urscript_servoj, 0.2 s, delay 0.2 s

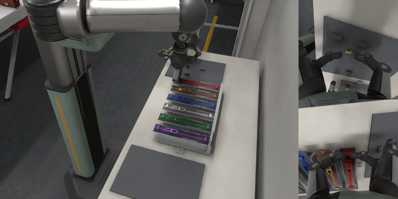R joints 92 -15 -113 95 -64 -1 110, 343 149 49, 0 4 -100, 1 100 4, 10, tips 0 -16 129, 23 93 137, 0 12 130, -23 96 135. L joints 87 72 -116 126 -68 -15 -28, 338 345 29, -4 -1 -100, 98 20 -4, 27, tips 0 23 129, 23 -102 129, 0 -21 131, -23 -101 131. Torso joints 807. Base. Camera 511 -760 761, -23 70 -67, 95 31 0
servoj([1.6107, -0.2655, -1.9698, 1.6587, -1.1245, -0.0109, 1.9256]) # right
rq_move(234) # right
set_thumb([0.000, -0.016, 0.129]) # right
set_index([0.023, 0.093, 0.137]) # right
set_middle([0.000, 0.012, 0.130]) # right
set_ring([-0.023, 0.096, 0.135]) # right
servoj([1.5220, 1.2637, -2.0178, 2.2064, -1.1926, -0.2666, -0.4804]) # left
rq_move(201) # left
set_thumb([0.000, 0.023, 0.129]) # left
set_index([0.023, -0.102, 0.129]) # left
set_middle([0.000, -0.021, 0.131]) # left
set_ring([-0.023, -0.101, 0.131]) # left
set_torso([0.807])
set_base([0.000, 0.000, 0.0000])

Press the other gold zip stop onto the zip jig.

servoj([1.6423, -0.2514, -1.9301, 1.6924, -1.1527, 0.0086, 1.9450]) # right
rq_move(210) # right
set_thumb([0.000, -0.023, 0.128]) # right
set_index([0.023, 0.098, 0.133]) # right
set_middle([0.000, 0.020, 0.130]) # right
set_ring([-0.023, 0.100, 0.132]) # right
servoj([1.5223, 1.2641, -2.0177, 2.2073, -1.1929, -0.2669, -0.4798]) # left
set_index([0.023, -0.103, 0.129]) # left
set_ring([-0.023, -0.103, 0.129]) # left
set_base([0.000, 0.000, -0.0001])
